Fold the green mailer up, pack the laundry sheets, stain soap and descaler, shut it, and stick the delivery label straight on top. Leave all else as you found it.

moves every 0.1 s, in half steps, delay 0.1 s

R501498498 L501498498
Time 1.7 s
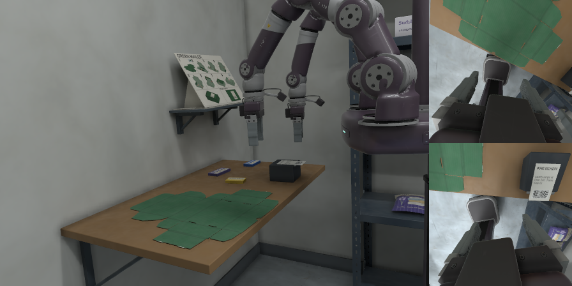C509 R576557586499600500527500596094e601438566 L529548522500600499528501596094e565442488

B504502497
B514507489
B528514478
L493502496 B541520468
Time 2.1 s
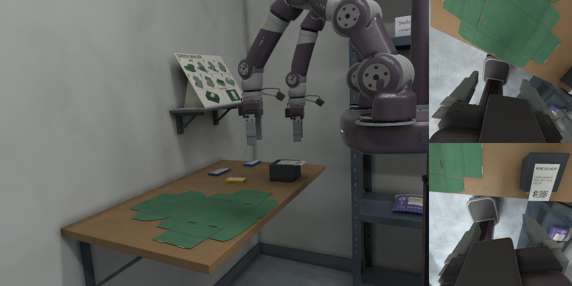C509 R575557586499600500529500596094e599438566 L527547524500600499530501595094e563442489

R489500496 B549524462
B554526459
B553525460
B548522463
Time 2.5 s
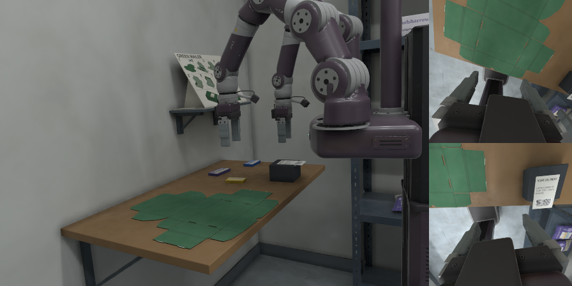C509 R563557587500600501538500593094e586438565 L509548530500600499538501592094e541442492

B538518470
B526513479
hold
hold
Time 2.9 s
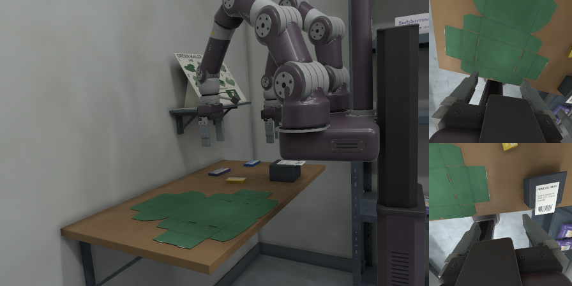C509 R553557590500600500546500589094e574438566 L494548538500600499547501589094e524442497

hold
hold
hold
hold
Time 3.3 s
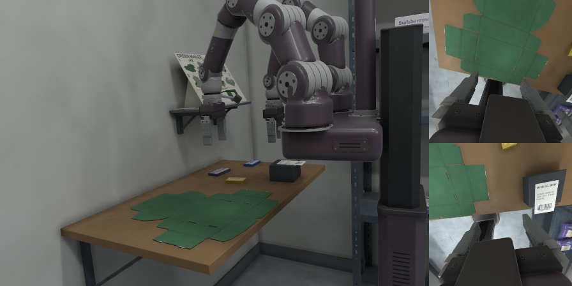C509 R555557590499600500546500589094e574438566 L496547538500600499547501588094e523442497

hold
hold
hold
hold
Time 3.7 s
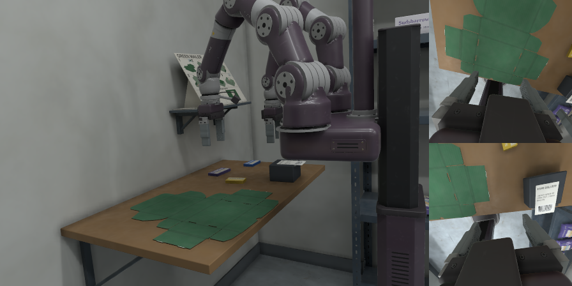C509 R554557590500600500546500589094e574438566 L495548538500600499547501588094e523442497

hold
R499504497 L499504497
R501516498e500518500 L501516498e500518500
R501532498e501534498 L501532496e500536500
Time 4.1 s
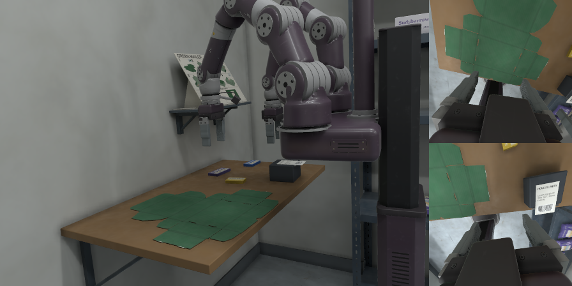C509 R554558590500600500546500589094e574438566 L495548538500600499547501588094e523442497

R503542499e501546498 L503544497e500546500
R501540498e501542498 L501540498e500542500
R501530498e501534498 L501532498e501536498
R501514496e501518496
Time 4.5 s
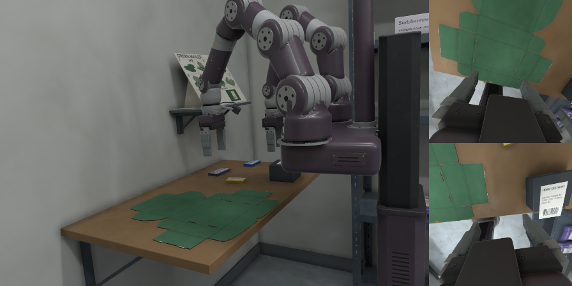C509 R554566590500600500546500589094e574446566 L495557538500600499547501588094e523450497

hold
hold
hold
hold
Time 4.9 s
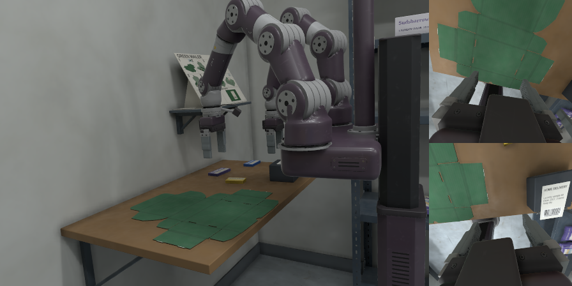C509 R554567590500600501546500589094e574448566 L495558538500600499547501588094e523453497

R498514482497502495460 L497520459497502495460
R494528466495504490460 L493542420494504492460
R491536457493504489460 L491552402495504490460
R491534457493504489460 L489552399493504489460
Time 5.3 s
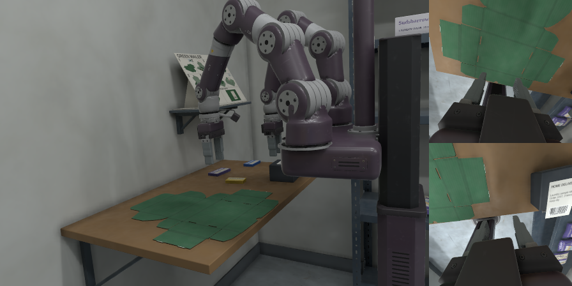C509 R553571586504600498548500588043e571450567 L494564528504600497548501587053e521453495

R493534458493504489460 L491552400493504489460
R492534460493504489486 L493552403493504489477
R492536460493504489500 L491552400493504489500
R492536460493504489500 L491550400492504491500
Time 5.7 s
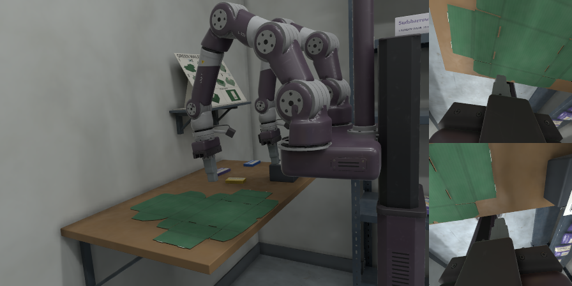C509 R551578579512599494550500587000e562456568 L492573510512599493551500586000e513457490

R492534460492506491500 L491550402492504491500
R492534460492506491500 L491552402491504490500
R494534460493504489500 L490552404491504490500
R494538462493504489500 L493552409492504491500
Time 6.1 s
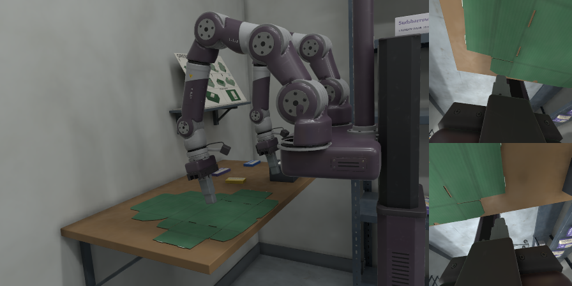C509 R549587569520597488554500584000e553463568 L490585488520597488553500585000e502464484

R494544468494504494500 L494554429494504494500
R496550475495502496500 L498558451495504496500
R497554484 L501560477496502499500
R499556491 L504560495
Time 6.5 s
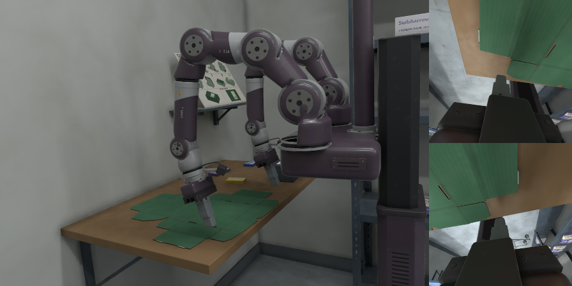C509 R548595564525595484555500583000e544473568 L489596475525596485555499583000e492474478

R499546496 L503548503
R499532497 L505532504
R501518498 L504518501
R503512497 L502510501
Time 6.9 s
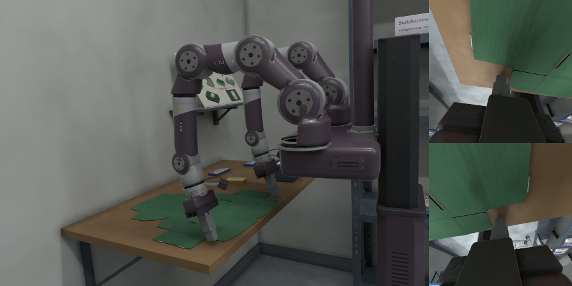C509 R547605562525595483555500583000e540482569 L490606475525595484555500583000e488483480

R501508498 L502508501
R500508500 L502508501
hold
hold
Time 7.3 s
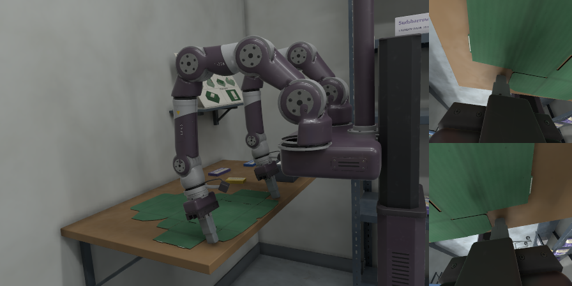C509 R547607562525595483555500583000e539484569 L490608475525595484555500583000e488484480

R496502492 L505504504
R490500486 L510502508
R491500484 L513502511
R496500488 L513502511
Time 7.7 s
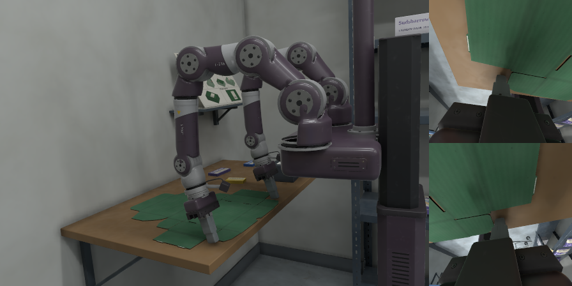C509 R546607561525595484555499583000e538484568 L491608476524596483555501583000e488484481

R499500491 L513502511
R498498493 L511498510
R497486495 L508488507
R497472495500500500500 L507474504500502500500
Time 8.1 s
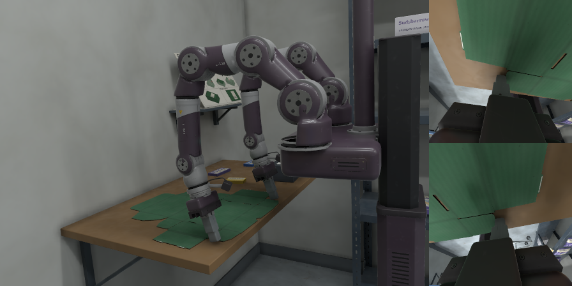C509 R545607559525595484555499583000e537484566 L492607478524595483555501583000e489484483

R494464492506498496500 L508464509494504504500
R491462489511496491500 L511462512487506508500
R488464485516492489500 L514464515484506509500
R489472488516494491500 L513472513487506508500
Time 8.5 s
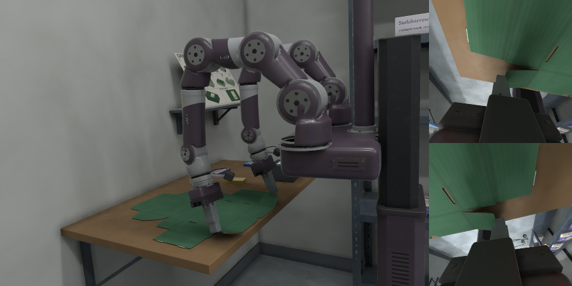C509 R545599558530595491553491584000e537478561 L493600479519595475558510581000e494479486

R504494506502498501500 L498494493500500500500
R517514525486504510500 L486514474514496490500
R518516523486504510500 L485516476514496490500
hold
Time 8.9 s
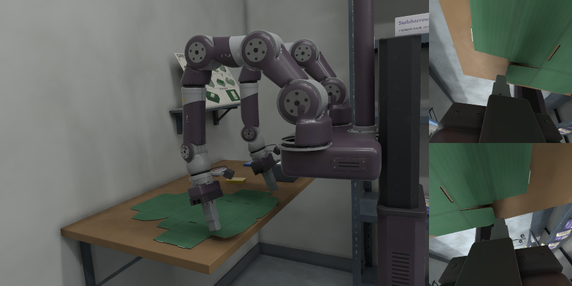C509 R546599560530595490553492584000e538476560 L492600477520595477557508582000e494477485

hold
R503498499
hold
hold
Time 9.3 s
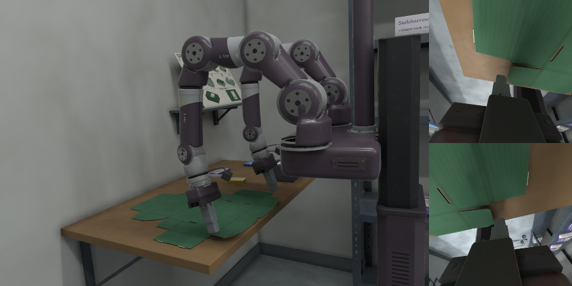C509 R546600560529595490553493584000e539477563 L491600476521595478557506582000e492478483

R499522496492504504500 L501522503506498496500
R499542491487506508500 L505542504511496493500
R497534491 L508534509508496494500
R493510489497502503500 L511508512
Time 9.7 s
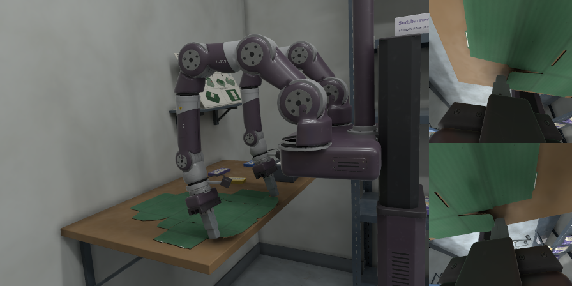C509 R546605559526595483556499583000e538481566 L492606477525595482556501583000e490482482

R496484488 L513482513
R494468487 L513468511
R489462482 L516462516
R484464478 L520462522
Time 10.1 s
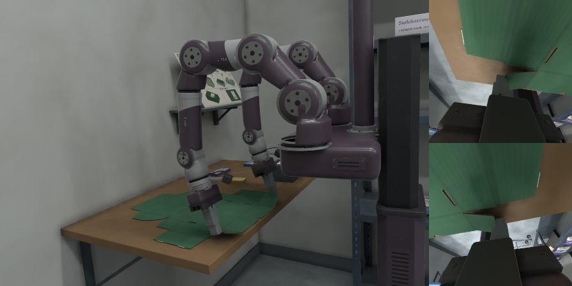C509 R545601558525595483556500583000e538479565 L493602479524595482556501583000e491480483

R480468472 L524466529503498499500
R475472466497502503500 L526474534505498497500
R467480453489504509500 L535482546513494492500
R458490442478508514500 L540490556522490486500
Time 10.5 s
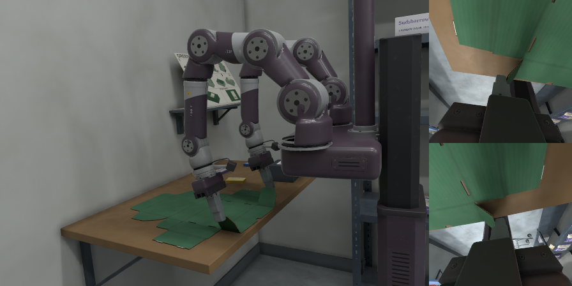C509 R541595552525595482556501583000e539473559 L497595485526595484556499583000e496473486

R459500440480508515500 L542498558522492486500
R462514443485506512500 L540514556516494491500
R468528451491504508500 L536528550508496494500
R474538459 L530538542
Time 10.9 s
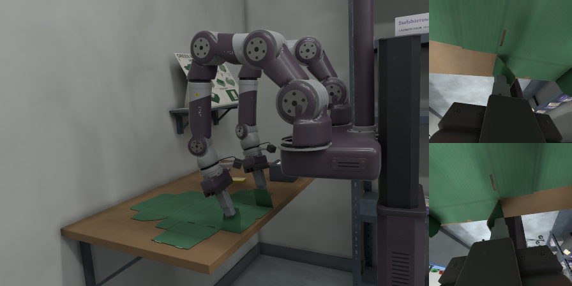C509 R533596540516594470559515579000e539474554 L505597497533594496551485585000e498474490

R482538473 L520538528
R491534482 L514534515
R497524491 L508524507
R501510496 L504508501
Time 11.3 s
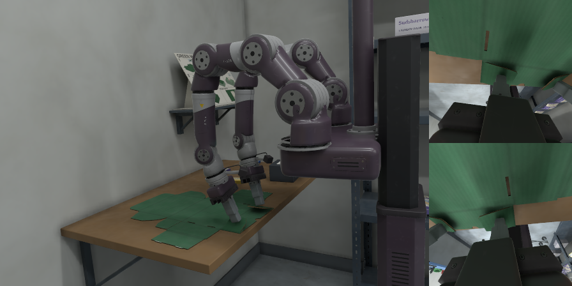C509 R529604535515594469559516579000e535482551 L509605502534594497550484585000e499481496

R509468511500500500500 L493468489
R518428527503500499500 L483430475499500502500
R527414545505498497500 L470414458496502505500
R532426561510496495500 L456424447493504508500
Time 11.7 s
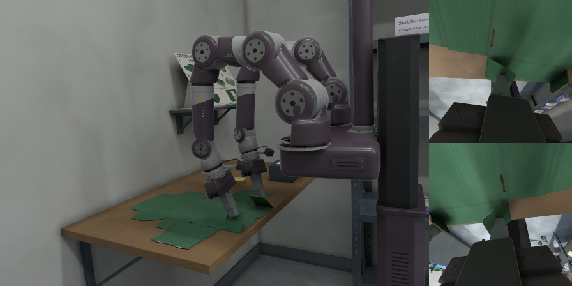C509 R531595538515594470559515579000e538477552 L506596499533594497551485585000e499476493

R531452578512496496500 L439450444492504510500
R524476590513496498500 L422474444492504510500
R515500600515498501500 L410500449494502513500
R507520604514498503500 L405520456497502516500
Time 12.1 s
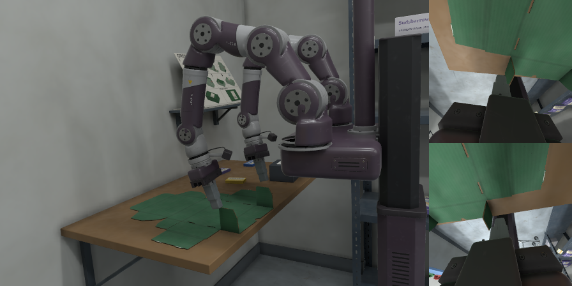C509 R536587555517596478558509581000e545466560 L492587488526596493553491584000e499466483

R505530603515498505500 L404528459499502516500
R505530605515498505500 L402528459501502517500
R505532605515498505500 L404530459501502515500
R504536601515498507500 L408534461501502515500
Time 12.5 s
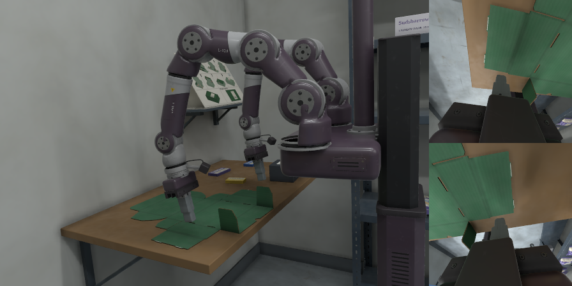C509 R537593577513598486557504582000e546470572 L472593479517598493555496584000e491472476

R500550580513498506500 L424548470500502513500
R497560558511498506500 L443560481501500511500
R498554531 L468554494
R499536510 L488536498
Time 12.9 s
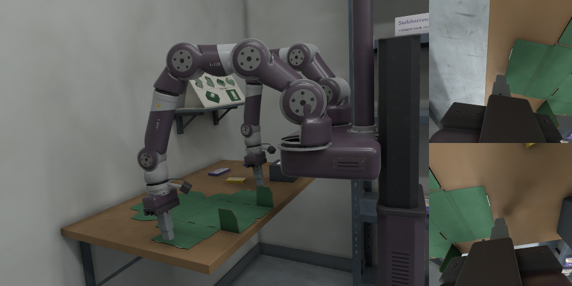C509 R536604592509599493556501583000e547479582 L458604474510599494555499583000e483483471

R500520500 L500518500
R503512499 L503512499
R502506501 L500506500
hold
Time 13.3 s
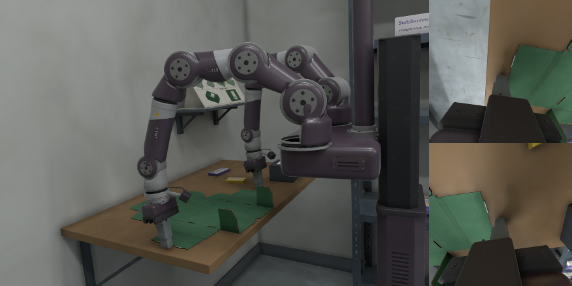C509 R536607592509599494556500583000e545484584 L458608474509599494555500583000e481488471

hold
hold
R496504494500502500500 L498500506499502502500
R492502487 L496500511
R491502484500502500500 L498500512500502500500
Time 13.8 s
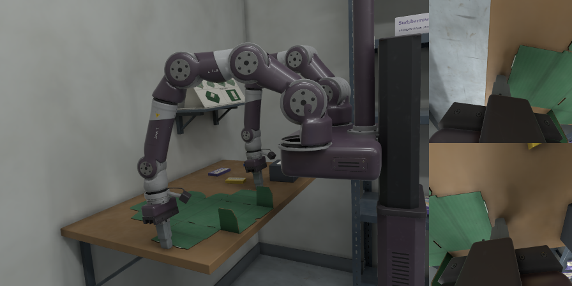C509 R535607592509599494556500583000e545484583 L457608474508599494556500583000e481488472

R492502487 L501500509
R501498498500500500510 L501498496500500500500
R500498500500500500505
hold
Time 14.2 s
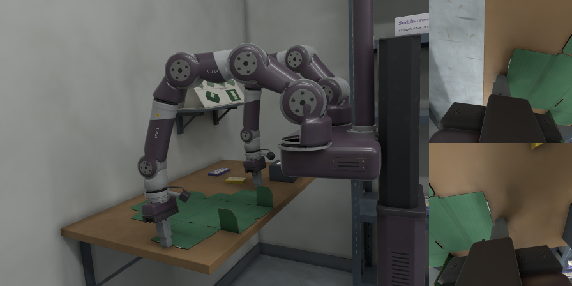C509 R535607591509599494557499582000e545484582 L457608476508599494556501583000e481488473

hold
hold
R504500495499500502500 L502500501
R503502492 L501502503
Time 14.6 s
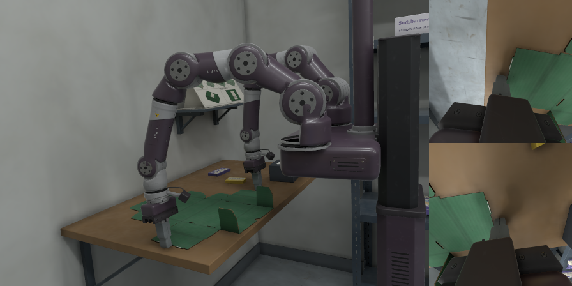C509 R534607591509599494557499582000e545484582 L457608475508599494556501583000e481488472

R501502492 L503502505502502501500
R501502492 L503502505
R499502491 L504502506
R498502493 L506502506
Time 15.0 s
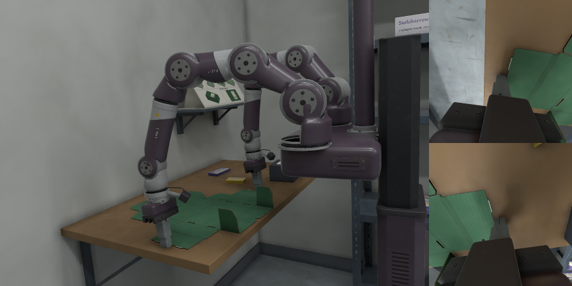C509 R535607590508600495557500582000e544484582 L457608476508600494557500582000e481488472

R498502493 L506502506
R498498493 L506498506
R498488493 L507486504
R498472493500500500500 L507472504498500499500
